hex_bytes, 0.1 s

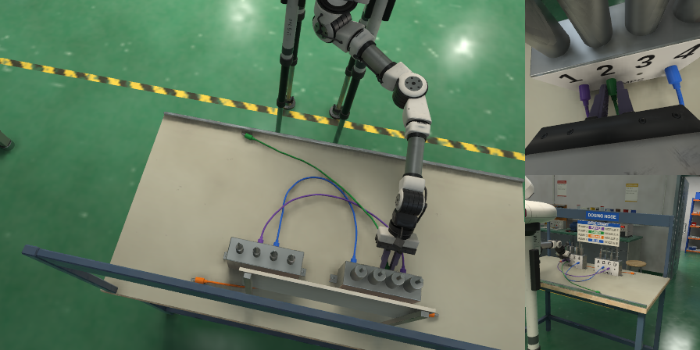R 388 1228 251, -15 75 -65, -98 -2 21, 16. Base. Camera 2149, 1 91 41, 100 -1 0

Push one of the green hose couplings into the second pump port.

800800800800800800B07800800800
